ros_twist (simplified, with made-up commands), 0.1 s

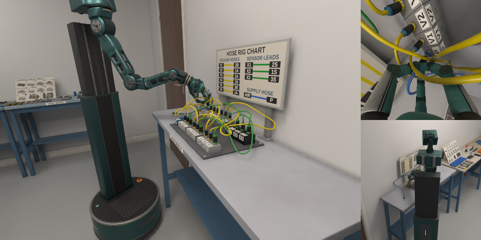R 570 298 1008, 20 60 -77, -97 3 -23, 4, tips 0 -11 152, 6 3 150, -11 6 151. Base. Camera 1156 -603 1230, -63 71 -30, 76 65 -6

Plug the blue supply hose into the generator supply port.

twist: {linear: {x: -0.002, y: -0.004, z: -0.031}, angular: {x: 0.00, y: 0.00, z: 0.00}}
gripper: {position: 0.000}
thumb: {thumb_x: 0.000, thumb_y: 0.000, thumb_z: 0.000}
index: {index_x: 0.000, index_y: 0.000, index_z: 0.000}
middle: {middle_x: 0.000, middle_y: 0.000, middle_z: 0.000}
cmd_vel: {linear: {x: 0.000, y: 0.000}, angular: {z: 0.00}}
